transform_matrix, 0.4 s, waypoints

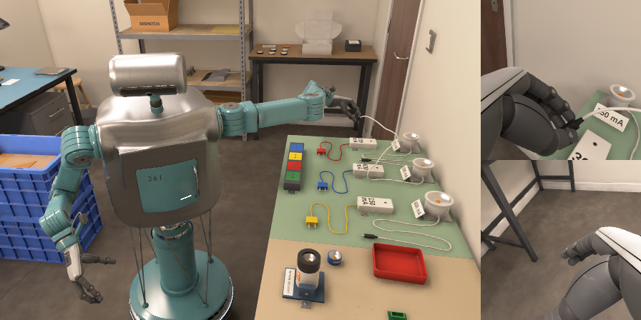R 357 -241 747, 15 72 -68, 87 -43 -26, 96, tips 15 -12 123, 21 106 124, 4 106 125. L -29 846 913, 69 31 -65, 41 -91 0, 7, tips 15 -35 124, 24 -57 125, 7 -59 125. Base. Camera 1236 -106 1591, -82 27 -50, 33 94 -3
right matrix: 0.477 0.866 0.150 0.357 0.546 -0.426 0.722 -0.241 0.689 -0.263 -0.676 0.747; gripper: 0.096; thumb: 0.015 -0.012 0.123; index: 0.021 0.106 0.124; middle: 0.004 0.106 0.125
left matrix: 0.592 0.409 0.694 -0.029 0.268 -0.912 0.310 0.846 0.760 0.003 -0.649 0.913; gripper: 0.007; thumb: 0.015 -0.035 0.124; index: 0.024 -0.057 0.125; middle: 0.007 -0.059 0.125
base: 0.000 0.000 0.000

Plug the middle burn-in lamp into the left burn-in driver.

right matrix: 0.478 0.866 0.150 0.357 0.546 -0.426 0.721 -0.241 0.688 -0.262 -0.677 0.747
left matrix: 0.589 0.404 0.700 -0.021 0.258 -0.915 0.310 0.867 0.766 -0.002 -0.643 0.891; gripper: 0.000; thumb: 0.018 -0.057 0.116; index: 0.022 -0.047 0.122; middle: 0.006 -0.049 0.120
